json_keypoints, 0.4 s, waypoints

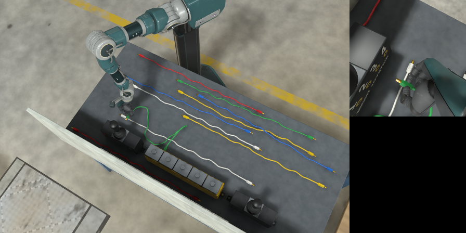R 203 -528 52, 58 3 -81, -73 -41 -54, 1, tips 19 35 106, 19 58 108, 6 44 63, -10 43 56, -22 42 50. Base. Camera 1012 -542 1760, -37 12 -92, 49 87 -9
{"arm": {"points": [133.8, -531.7, 149.6, 211.0, -524.1, 57.5, 195.9, -532.7, 46.4], "thumb": [18.8, 35.3, 105.8], "index": [18.5, 57.5, 107.9], "middle": [6.4, 44.5, 62.9], "ring": [-10.1, 42.5, 55.7], "little": [-21.9, 41.7, 50.5]}, "base": [0.0, 0.0, 0.000]}

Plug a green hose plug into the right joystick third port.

{"arm": {"points": [135.3, -534.0, 148.2, 212.3, -525.0, 56.0, 197.8, -533.4, 45.2], "thumb": [20.5, 57.3, 91.1], "index": [23.4, 35.6, 91.4], "ring": [-10.6, 42.1, 56.2], "little": [-21.2, 40.9, 51.1]}}
